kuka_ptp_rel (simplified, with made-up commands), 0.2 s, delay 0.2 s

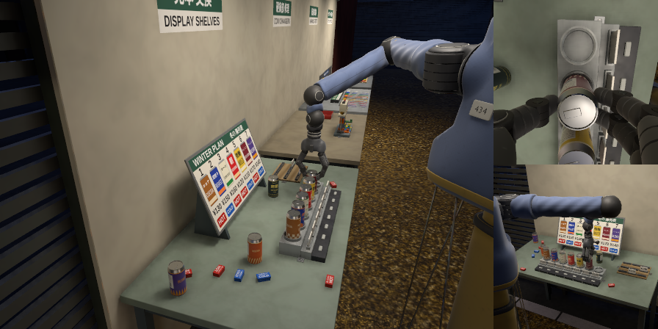R joints 84 119 -110 123 -67 -11 -47, 215 -732 149, 0 0 -100, -74 67 0, 42, tips 0 -32 176, 15 32 178, -15 33 178. Torso joints 911. Base. Camera 997 533 797, -32 -87 -38, -94 35 -1

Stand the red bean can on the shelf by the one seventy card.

GRIP(49.7)
SET_thumb({thumb_x 0.0, thumb_y -3.2, thumb_z 0.3})
SET_index({index_x 0.0, index_y 2.9, index_z 0.2})
SET_middle({middle_x 0.0, middle_y 3.0, middle_z 0.2})
